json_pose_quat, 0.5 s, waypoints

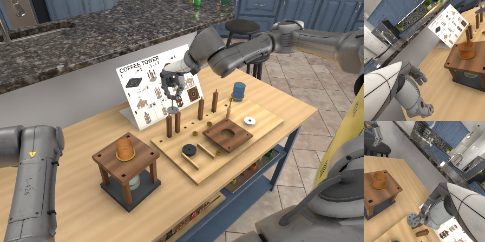R 622 -140 314, 0 0 -100, 98 18 0, 1, tips 16 38 134, 17 62 135, 7 48 68, -11 46 60. L 726 287 262, 0 0 -100, -77 63 0, 60, tips 12 -13 134, 26 -89 135, 7 -89 135, -11 -44 71. Base. Camera 186 463 836, 42 -64 -65, -83 -56 2
{"right": {"position": [0.622, -0.140, 0.314], "rotation": [0.001, -0.640, -0.768, 0.000], "gripper": 0.001, "thumb": [0.016, 0.038, 0.134], "index": [0.017, 0.062, 0.135], "middle": [0.007, 0.048, 0.068], "ring": [-0.011, 0.046, 0.060]}, "left": {"position": [0.726, 0.287, 0.262], "rotation": [0.000, 0.427, -0.904, -0.002], "gripper": 0.060, "thumb": [0.012, -0.013, 0.134], "index": [0.026, -0.089, 0.135], "middle": [0.007, -0.089, 0.135], "ring": [-0.011, -0.044, 0.071]}, "base": [0.000, 0.000, 0.000]}

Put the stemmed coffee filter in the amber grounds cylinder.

{"right": {"position": [0.647, -0.017, 0.350], "rotation": [-0.002, -0.531, -0.847, -0.003], "gripper": 0.000, "thumb": [0.017, 0.049, 0.131], "index": [0.019, 0.051, 0.132], "middle": [0.007, 0.049, 0.068], "ring": [-0.011, 0.045, 0.061]}, "left": {"rotation": [0.001, 0.428, -0.904, -0.002], "thumb": [0.013, -0.012, 0.134], "index": [0.025, -0.089, 0.135]}}
